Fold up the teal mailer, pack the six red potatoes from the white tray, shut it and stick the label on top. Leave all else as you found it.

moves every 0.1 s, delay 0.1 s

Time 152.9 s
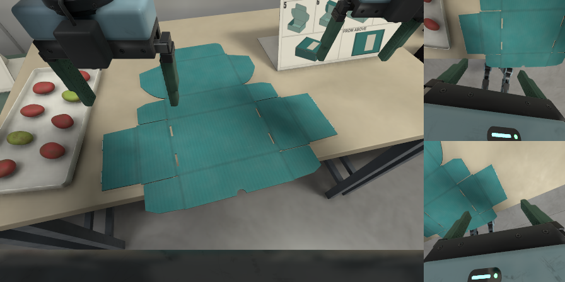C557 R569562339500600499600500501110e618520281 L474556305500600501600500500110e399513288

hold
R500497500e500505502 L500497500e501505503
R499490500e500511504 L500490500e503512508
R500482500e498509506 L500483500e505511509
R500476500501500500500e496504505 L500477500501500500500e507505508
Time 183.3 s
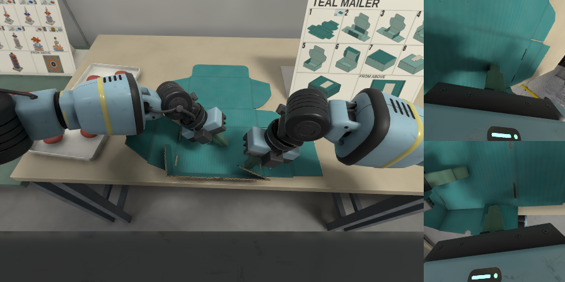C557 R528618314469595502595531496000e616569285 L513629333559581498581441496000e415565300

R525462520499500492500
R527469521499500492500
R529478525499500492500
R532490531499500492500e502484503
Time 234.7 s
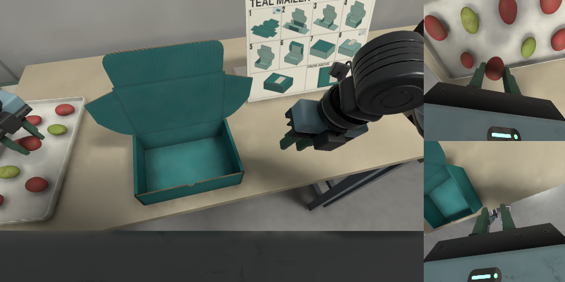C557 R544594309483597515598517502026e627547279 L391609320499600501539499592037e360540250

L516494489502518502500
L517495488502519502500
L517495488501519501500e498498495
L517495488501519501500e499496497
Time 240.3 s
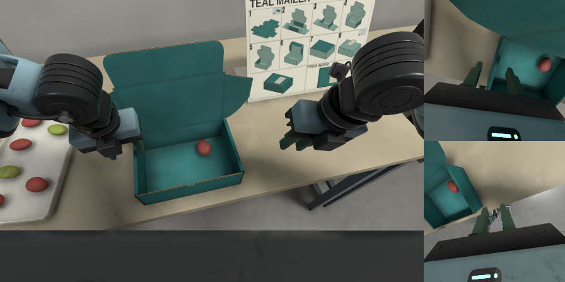C557 R544595309483597515598517502026e627548279 L449604310497599513595499532052e379532280

L461502493498484499500
L462502495498482499500
L463502496498482499500
L463502496498481498500
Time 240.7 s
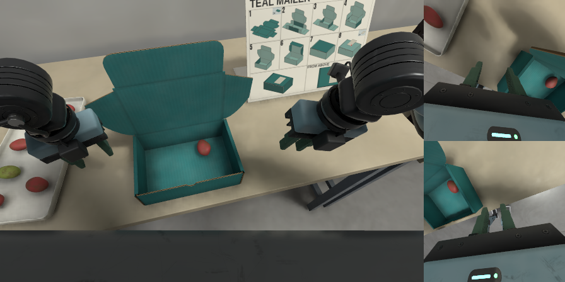C557 R544595309483597515598517502026e627548279 L432605307496600509583498555052e368535266

L463502496498481498500
L464502496498481499500
L464503496498481499500
L464503496498481499500
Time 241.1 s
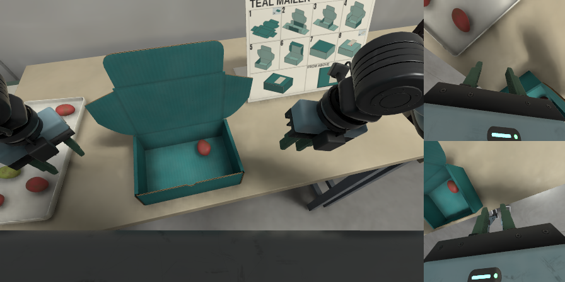C557 R544595309483597515598517502026e627548279 L416606306497600505564498577052e361539252

L463502496498481499500
L464501496499481499500
L464502497499482498500
L465504497498482498500
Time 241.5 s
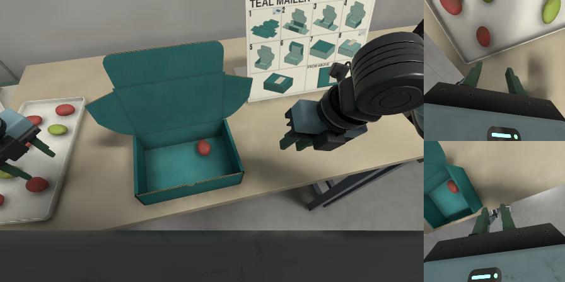C557 R544595309483597515598517502026e627548279 L400607304499600502539498592052e357542240

L470511497498484499500
L476516497499488500500
L486512498500493500500
hold
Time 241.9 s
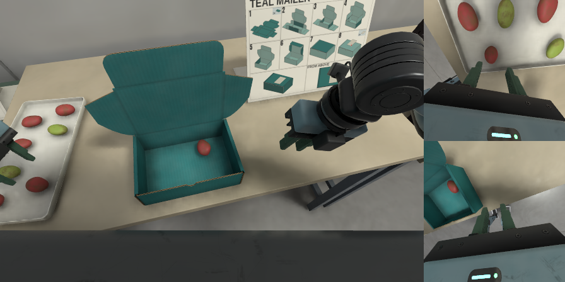C557 R545595309483597515598517502026e628548279 L390612303500600500521500598052e357544234

hold
hold
hold
L498515498500500500503
L497529495
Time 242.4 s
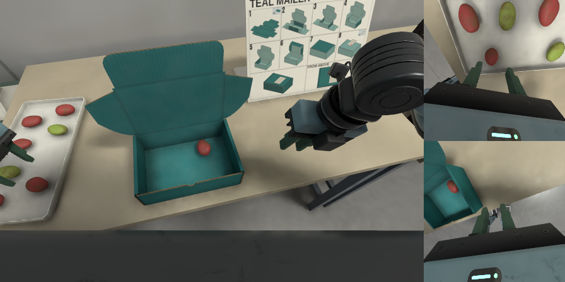C557 R544595309483597515598517502026e627548279 L389615303500600501521500598055e356544234

L497531494
L498526497
L499522499
L500519500
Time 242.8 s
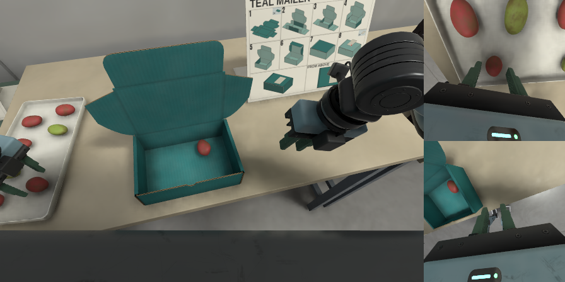C557 R544595309483597515598517502026e627548279 L388627301500600500521500598055e357545235

L500512500
hold
hold
L500499500500500500472
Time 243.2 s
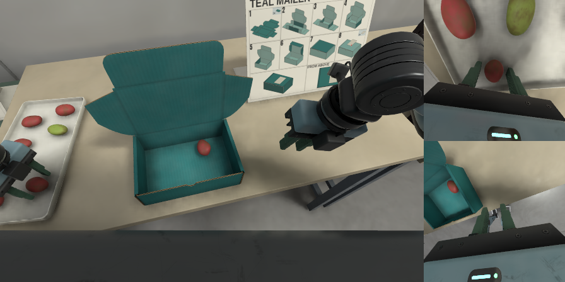C557 R544595309483597515598517502026e627548279 L388630301500600500521500598055e357546236

hold
L500500500
hold
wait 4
L500477500
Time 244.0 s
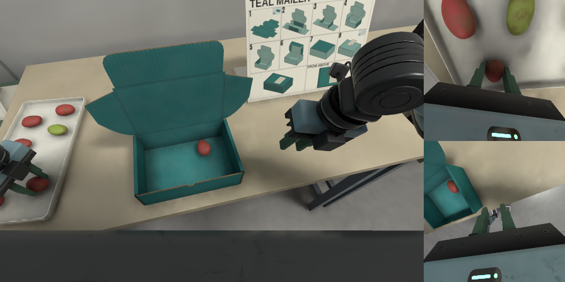C557 R544595309483597515598517502026e627548279 L388630301500600500521500598037e357546236

L502455500500501500500
L508454501500504500500
L515466502500508501500
L525479504501513501500
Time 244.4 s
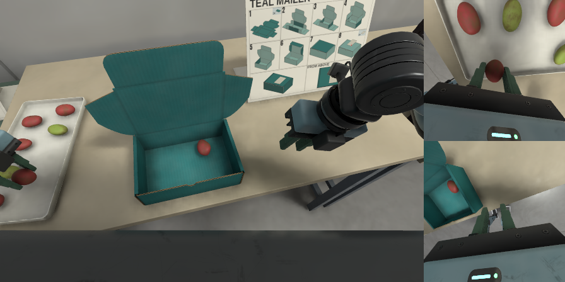C557 R544595310483597515598517502026e627548279 L391614301500600501525499597037e356544234

L533489505501516501500
L536494505501518502500
L537496506502519502500
L537497505502519501500e508494529
